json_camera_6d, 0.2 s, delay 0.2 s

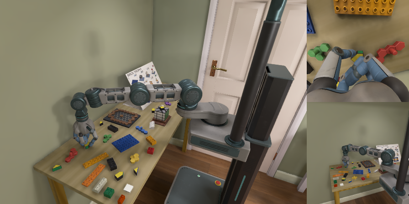R -366 227 987, -4 88 47, -100 -4 0, 22, tips 0 -21 158, -23 0 97, 0 20 158, 14 0 131. Base. Camera 701, 4 -88 -47
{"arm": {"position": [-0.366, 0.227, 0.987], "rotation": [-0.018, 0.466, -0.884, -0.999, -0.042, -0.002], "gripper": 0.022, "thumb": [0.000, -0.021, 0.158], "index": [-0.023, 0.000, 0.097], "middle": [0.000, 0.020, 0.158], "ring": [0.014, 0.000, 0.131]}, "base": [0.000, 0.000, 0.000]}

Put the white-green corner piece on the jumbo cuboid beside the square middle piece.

{"arm": {"position": [-0.365, 0.218, 0.982], "rotation": [-0.018, 0.466, -0.884, -0.999, -0.042, -0.002], "gripper": 0.007, "thumb": [0.000, -0.017, 0.156], "index": [-0.023, 0.000, 0.098], "middle": [0.000, 0.014, 0.155], "ring": [0.017, 0.000, 0.129]}, "base": [0.000, 0.000, 0.000]}
